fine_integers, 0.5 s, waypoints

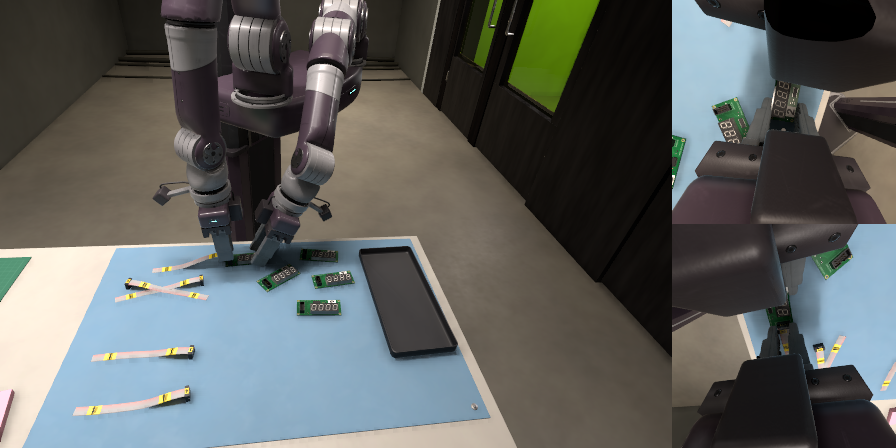R 136 -430 33, 6 5 -100, 64 -76 0, 16. L 183 -385 17, -35 -31 -88, -66 75 0, 35. Camera 580 -870 556, -34 73 -59, 88 47 7
13590,-42955,3350,-29254,-10695,-1194,1615,18319,-38541,1722,9504,-24992,2344,3495

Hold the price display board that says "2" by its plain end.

13633,-43018,3054,-29285,-10628,-1190,0,18307,-38527,1725,9503,-24990,2351,2511
